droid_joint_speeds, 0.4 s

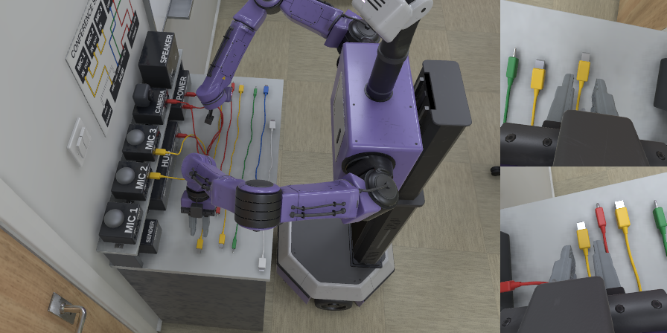R joints 105 29 48 98 45 114 -60, 486 -281 45, -3 -67 -75, -100 5 0, 26. L joints 117 21 38 99 72 88 -54, 500 241 50, 3 50 -87, 100 -5 0, 26. Torso joints 722. Base. Camera 308 730 1271, 4 -50 -86, -100 -6 -1

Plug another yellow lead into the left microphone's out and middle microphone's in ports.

[-0.09, 0.09, -0.06, 0.01, -0.10, -0.12, 0.05, 0.73, -0.14, 0.03, -0.05, -0.08, -0.05, -0.10, 0.06, 0.73, 0.000, 0.000, 0.000, 0.000]
